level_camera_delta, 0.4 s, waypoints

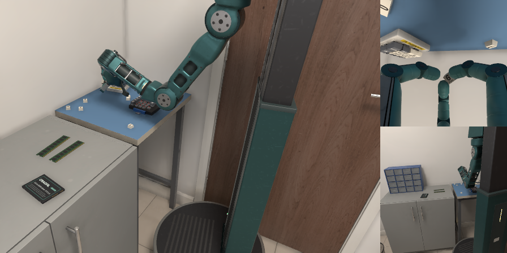R -327 554 1238, -51 63 59, -86 -30 -42, 17, tips 0 -15 135, 16 9 136, -15 9 136. Base. Camera 632, 5 52 86, 100 -9 0

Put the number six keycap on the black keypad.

R524493494471532547485t500500500i497498498m504498498 B500500500
